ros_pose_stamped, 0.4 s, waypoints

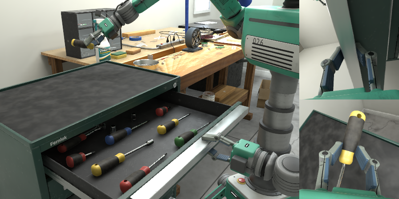R 746 -398 243, 80 -12 -58, -48 -71 -52, 29. L 574 241 67, 46 -89 2, 1 -2 -100, 19. Base. Camera 974 762 465, -37 -84 -39, -91 41 -1
right_pose: {position: {x: 0.7462, y: -0.3984, z: 0.2430}, orientation: {x: -0.812, y: 0.363, z: -0.440, w: 0.123}}
right_gripper: {position: 0.0286}
left_pose: {position: {x: 0.5737, y: 0.2415, z: 0.0667}, orientation: {x: -0.167, y: 0.678, z: -0.695, w: 0.171}}
left_gripper: {position: 0.0191}
base: {forward: 0.0000, left: 0.0000, turn_left: 0.000}

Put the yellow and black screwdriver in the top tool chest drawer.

right_pose: {position: {x: 0.7052, y: -0.2485, z: 0.2590}, orientation: {x: -0.827, y: 0.351, z: -0.348, w: 0.269}}
right_gripper: {position: 0.0000}
left_pose: {position: {x: 0.5741, y: 0.2441, z: 0.0680}, orientation: {x: -0.170, y: 0.686, z: -0.687, w: 0.170}}
left_gripper: {position: 0.0000}
base: {forward: -0.0001, left: 0.0000, turn_left: 0.000}
